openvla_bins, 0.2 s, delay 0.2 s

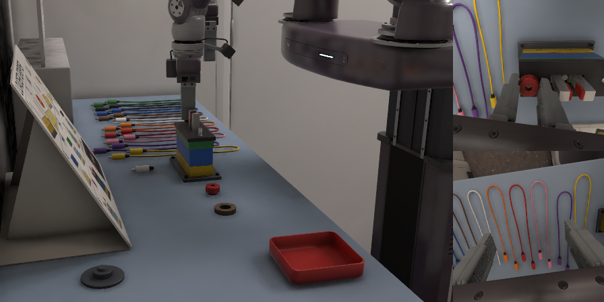R -58 -244 1486, -1 96 29, 33 28 -90, 94. L -83 -84 1287, -2 96 29, 9 29 -95, 27. Base. Camera 1264, 1 -96 -29

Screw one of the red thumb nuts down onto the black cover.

128 128 128 128 128 128 255 128 128 128 127 208 152 63 128 128 128
